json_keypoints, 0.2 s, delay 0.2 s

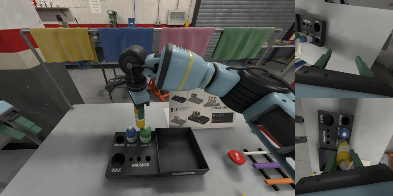R 479 15 1040, -1 -1 -100, 94 34 -1, 40. L 417 410 1023, 1 -36 -93, 0 93 -36, 75. Base. Camera 196 -5 1334, 79 -4 -62, -5 -100 0
{"right": {"points": [479.9, 16.1, 1159.7, 451.0, 4.7, 1040.0, 507.4, 25.1, 1039.5]}, "left": {"points": [416.6, 453.0, 1134.7, 417.5, 454.7, 1005.6, 417.3, 365.8, 1039.5]}, "base": [0.0, 0.0, 0.000]}

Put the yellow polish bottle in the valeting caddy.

{"right": {"points": [476.7, 100.8, 1159.2, 450.9, 90.7, 1039.3, 501.9, 109.2, 1039.0]}, "left": {"points": [416.4, 453.3, 1134.5, 417.3, 454.8, 1005.5, 417.1, 366.0, 1039.4]}, "base": [0.0, -0.1, 0.000]}
